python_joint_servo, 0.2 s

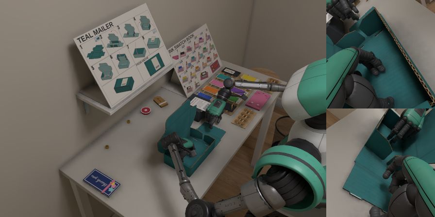R joints 49 53 -52 83 109 -71 -78, 482 -210 25, -1 16 -99, 1 99 16, 37, tips 15 11 112, 15 83 113, 6 44 74, -10 40 66, -21 39 60. L joints 45 28 -45 88 74 -76 -54, 483 51 17, 1 0 -100, 0 100 0, 49, tips 15 -15 125, 23 -78 125, 6 -79 125, -10 -40 66, -21 -39 60. Torso joints 256. Base. Camera -13 855 1112, 47 -60 -64, -80 -60 -1
right.servo_j([0.858, 0.921, -0.901, 1.441, 1.906, -1.238, -1.359])
right.gripper.move(0.037)
right.move_thumb(0.015, 0.011, 0.112)
right.move_index(0.015, 0.083, 0.113)
right.move_middle(0.006, 0.044, 0.074)
right.move_ring(-0.010, 0.040, 0.066)
right.move_little(-0.021, 0.039, 0.060)
left.servo_j([0.794, 0.486, -0.786, 1.530, 1.297, -1.330, -0.934])
left.gripper.move(0.049)
left.move_thumb(0.015, -0.015, 0.125)
left.move_index(0.023, -0.078, 0.125)
left.move_middle(0.006, -0.079, 0.125)
left.move_ring(-0.010, -0.040, 0.066)
left.move_little(-0.021, -0.039, 0.060)
torso.move(0.256)
base.move(0.000, 0.000, 0.000)

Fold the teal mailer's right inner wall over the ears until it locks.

right.servo_j([0.856, 0.903, -0.906, 1.417, 1.896, -1.236, -1.377])
right.gripper.move(0.030)
right.move_thumb(0.016, 0.016, 0.107)
right.move_index(0.015, 0.077, 0.108)
right.move_ring(-0.010, 0.040, 0.065)
left.servo_j([0.782, 0.481, -0.791, 1.500, 1.296, -1.316, -0.958])
left.gripper.move(0.047)
left.move_thumb(0.014, -0.017, 0.125)
left.move_index(0.023, -0.080, 0.125)
left.move_middle(0.006, -0.079, 0.126)
